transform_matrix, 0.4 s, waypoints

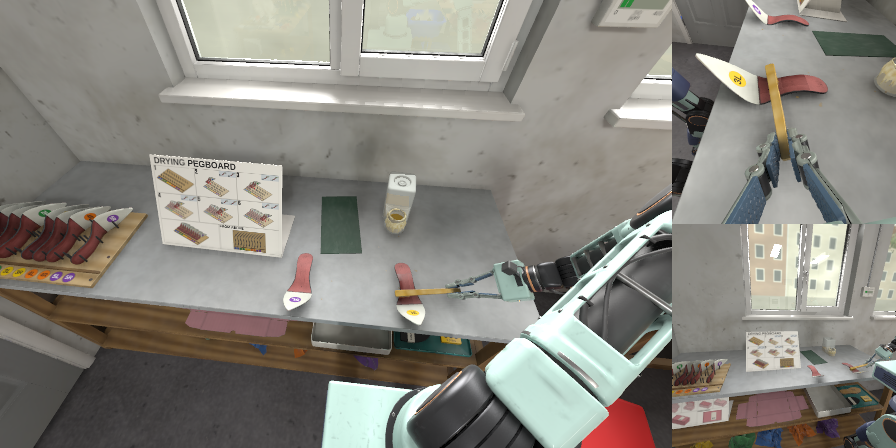R 410 -161 35, 11 74 -66, 94 14 31, 13. Base. Head 6 49. Camera -2 143 761, 66 7 -75, 10 -99 0
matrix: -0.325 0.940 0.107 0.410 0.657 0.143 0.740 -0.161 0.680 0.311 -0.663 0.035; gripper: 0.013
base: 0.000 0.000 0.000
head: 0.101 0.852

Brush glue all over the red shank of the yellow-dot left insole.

matrix: -0.320 0.940 0.115 0.418 0.665 0.137 0.734 -0.216 0.674 0.312 -0.669 0.034; gripper: 0.009
head: 0.098 0.850
